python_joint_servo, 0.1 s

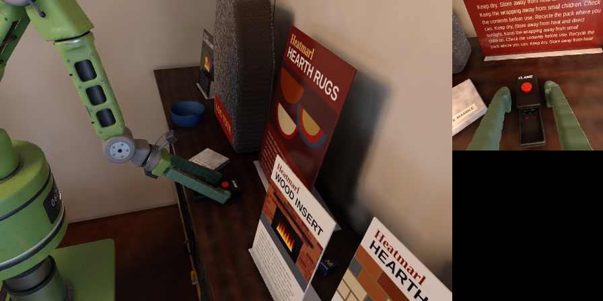R joints 22 36 133 153 42 6, 684 -138 1069, 79 2 -62, 2 -100 0, 68. Torso joints 138. Camera 503 -852 1703, 23 79 -57, 96 -27 1
arm.servo_j([0.377, 0.631, 2.319, 2.665, 0.733, 0.110])
arm.gripper.move(0.068)
torso.move(0.138)

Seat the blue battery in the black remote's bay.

arm.servo_j([0.382, 0.545, 2.310, 2.640, 0.638, 0.177])
